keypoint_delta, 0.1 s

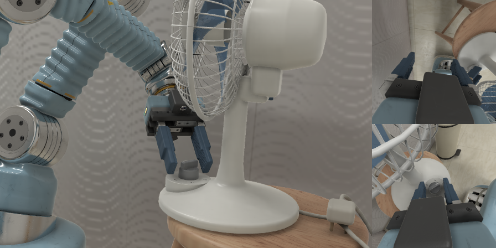R 18 209 752, 26 59 -77, -95 0 -32, 46. L 164 113 947, 0 100 0, -28 0 -96, 94. Camera 718, 1 19 98, 100 -7 0

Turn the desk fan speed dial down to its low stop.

R501501498481499494517499506 L500500500500500500500500500
